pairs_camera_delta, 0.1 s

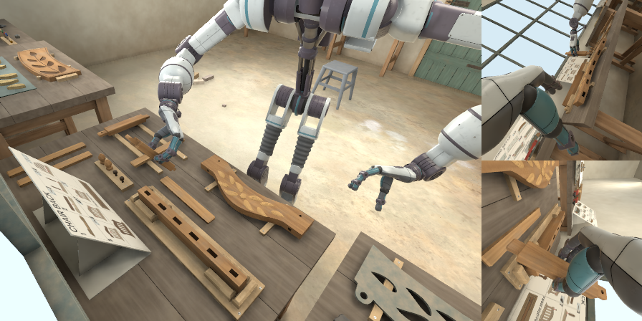R -301 -23 909, -57 80 -16, 75 44 -49, 37, tips 22 29 153, 35 86 155, 9 87 154. L 452 128 920, -61 79 -1, 76 58 29, 119, tips 21 14 152, 33 -129 154, 9 -130 154. Base. Camera 1465, 7 -76 -65

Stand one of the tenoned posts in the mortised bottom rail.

R: position x=-2 y=+7 z=-31 rotation rx=-7.8 ry=-4.7 rz=+5.4 grip=-15 thumb thumb_x=+5 thumb_y=+40 thumb_z=-14 index index_x=-3 index_y=-23 index_z=-7 middle middle_x=-1 middle_y=-18 middle_z=-7 | L: position x=+0 y=+0 z=+0 thumb thumb_x=+0 thumb_y=+0 thumb_z=+0 index index_x=-1 index_y=+0 index_z=+0 middle middle_x=-1 middle_y=+0 middle_z=+0 | base forward=+0 left=+0 turn_left=+0.0
